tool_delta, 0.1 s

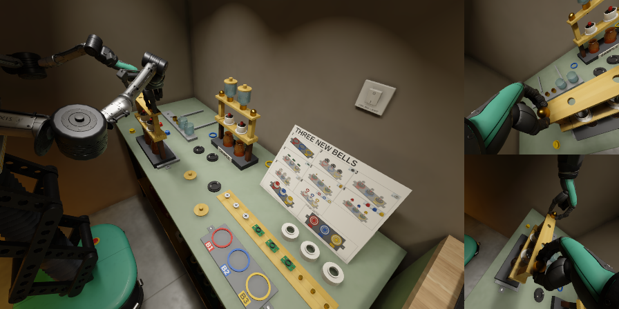R -302 394 773, 1 100 -1, -54 1 84, 22, tips 15 28 124, 24 65 125, 6 65 125, -10 40 66, -22 39 60. L -441 391 957, 0 100 1, -72 1 -69, 22, tips 14 -29 125, 24 -64 126, 7 -67 126, -9 -40 66, -21 -39 59. Base. Camera 1443, 3 62 78, 100 -4 0

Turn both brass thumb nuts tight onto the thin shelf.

R500501500500500492496i500497500m500497500r500500500l500500500 L499500500499500491484t501496499i500503499m500503498r500500500l500499499 B500500500
